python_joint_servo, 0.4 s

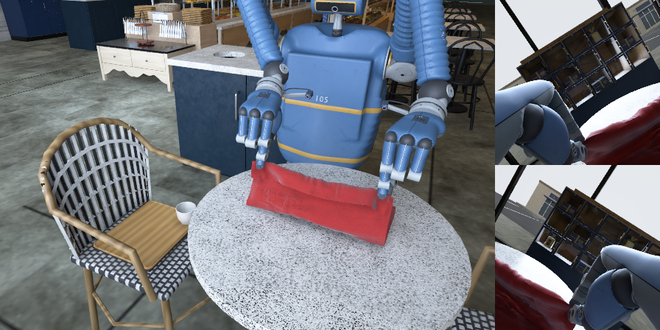R joints 139 3 34 112 -143 -45 136, 769 -4 887, 46 6 -89, 88 12 46, 0, tips 27 62 198, 34 85 201, 11 72 101, -19 69 90. L joints 146 -4 -18 117 -36 43 32, 776 340 891, 46 -6 -88, -88 11 -47, 0, tips 26 -59 198, 31 -82 200, 11 -72 101, -19 -69 90. Torso joints 55. Camera 1571 353 1345, -79 -39 -48, -45 90 1
right.servo_j([2.425, 0.056, 0.596, 1.949, -2.499, -0.783, 2.380])
right.gripper.move(0.000)
right.move_thumb(0.027, 0.062, 0.198)
right.move_index(0.034, 0.085, 0.201)
right.move_middle(0.011, 0.072, 0.101)
right.move_ring(-0.019, 0.069, 0.090)
left.servo_j([2.548, -0.061, -0.310, 2.037, -0.629, 0.751, 0.554])
left.gripper.move(0.000)
left.move_thumb(0.026, -0.059, 0.198)
left.move_index(0.031, -0.082, 0.200)
left.move_middle(0.011, -0.072, 0.101)
left.move_ring(-0.019, -0.069, 0.090)
torso.move(0.055)

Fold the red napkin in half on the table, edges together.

right.servo_j([2.315, 0.077, 0.613, 2.164, -2.779, -1.133, 2.571])
right.move_thumb(0.029, 0.086, 0.189)
right.move_index(0.035, 0.058, 0.190)
left.servo_j([2.444, -0.008, -0.345, 2.237, -0.538, 1.161, 0.338])
left.move_thumb(0.029, -0.084, 0.190)
left.move_index(0.035, -0.057, 0.190)
left.move_ring(-0.019, -0.068, 0.090)
